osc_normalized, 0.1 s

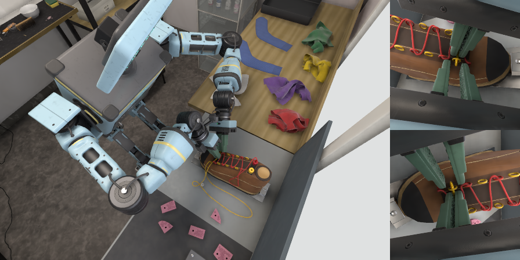R 532 -4 104, 58 1 -81, 81 1 58, 3. L 535 33 100, 41 -73 -55, -81 -1 -59, 17. Base. Camera 652 -301 876, -29 40 -87, 84 54 -4

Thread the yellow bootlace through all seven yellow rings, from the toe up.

[0.000, 0.005, 0.003, 0.000, 0.000, 0.000, 1.00, 0.000, 0.000, 0.000, 0.000, 0.000, 0.000, 0.69, 0.000, 0.000, 0.000]
